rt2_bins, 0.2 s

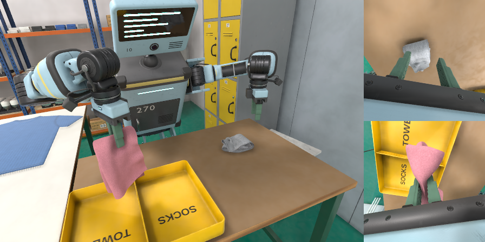R 562 -203 1056, -1 0 -100, -91 -42 0, 13. L 438 364 970, 0 1 -100, 91 -42 0, 54. Base. Camera 1073 -184 1333, -86 29 -43, 35 94 -6

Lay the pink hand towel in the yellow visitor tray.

0 149 117 126 130 119 113 237 127 126 126 123 130 130 38 128 128 128
